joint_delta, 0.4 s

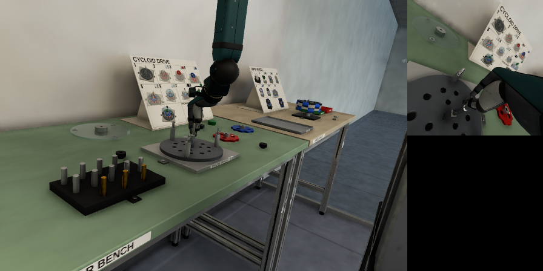R joints 30 83 99 -41 0, 490 -226 59, 3 -2 -100, 87 -50 4, 1, tips 16 36 125, 16 58 126, 7 45 66. Torso joints 980. Base. Camera -18 490 297, 53 -81 -27, -81 -57 12

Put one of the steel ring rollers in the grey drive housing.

R500502497500500499t501504499i501495499m500500500
